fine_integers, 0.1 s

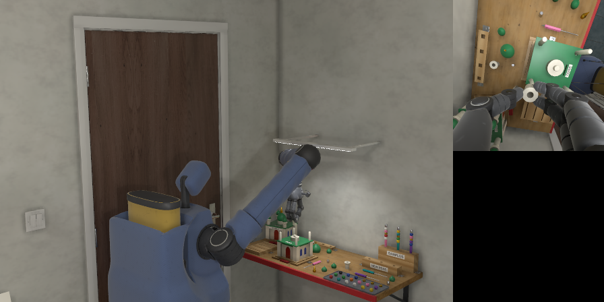R 818 -35 197, -3 1 -100, -99 -12 3, 16, tips 0 -20 176, 15 19 178, -15 20 178. Base. Camera -1581 -1869 1049, 71 69 -16, 70 -72 -1
81784,-3452,19743,23359,-20747,-481,1643,0,-1982,17564,1517,1859,17764,-1517,1963,17795,0,0,0

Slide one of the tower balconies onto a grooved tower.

81074,-3653,19161,23240,-20656,-588,183,0,-755,17071,1517,966,17420,-1517,891,17423,-18,3,1
